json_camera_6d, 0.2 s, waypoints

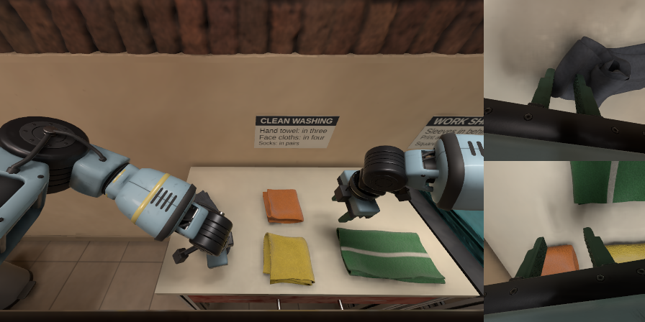R 286 138 539, 0 59 81, 0 81 -59, 55. L -72 262 557, -5 55 84, -21 -83 53, 29. Base. Head 0 44. Camera 1412, 0 -72 -69
{"right": {"position": [0.286, 0.138, 0.539], "rotation": [1.000, 0.000, -0.003, -0.001, 0.805, -0.593], "gripper": 0.055}, "left": {"position": [-0.072, 0.262, 0.557], "rotation": [-0.977, 0.148, -0.151, -0.207, -0.825, 0.526], "gripper": 0.029}, "base": [0.000, 0.000, 0.000], "head": [-0.001, 0.767]}

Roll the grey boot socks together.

{"right": {"position": [0.286, 0.137, 0.541], "rotation": [1.000, 0.000, -0.003, -0.001, 0.805, -0.593], "gripper": 0.055}, "left": {"position": [-0.076, 0.256, 0.574], "rotation": [-0.975, 0.158, -0.153, -0.215, -0.837, 0.503], "gripper": 0.020}, "base": [0.000, 0.000, 0.000], "head": [-0.001, 0.767]}
